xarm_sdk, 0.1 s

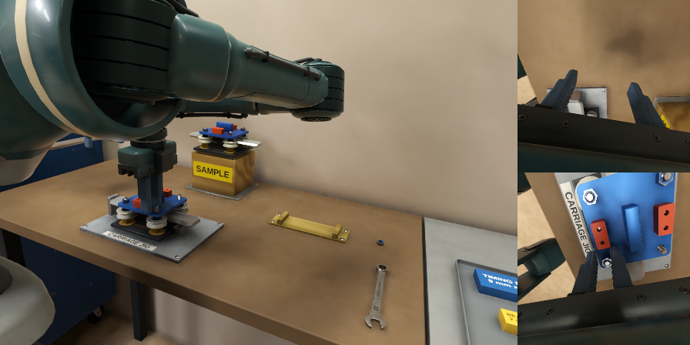R 268 -49 83, 1 0 -100, 100 0 1, 19. L 387 201 152, 0 0 -100, 97 -26 0, 70. Base. Camera -208 -483 365, 87 38 -32, 41 -91 6
right.set_servo_cartesian([267.6, -49.1, 82.5, 179.7, -0.2, 89.9])
right.set_gripper_position(147)
left.set_servo_cartesian([387.2, 200.9, 151.6, -179.9, 0.2, 75.1])
left.set_gripper_position(544)
base.move(0.0, 0.0, 0.0)

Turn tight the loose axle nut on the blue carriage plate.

right.set_servo_cartesian([267.6, -69.5, 82.4, 180.0, -0.2, 89.9])
right.set_gripper_position(139)
left.set_servo_cartesian([386.7, 200.5, 152.2, -179.9, 0.1, 75.1])
base.move(-0.1, -0.1, 0.0)
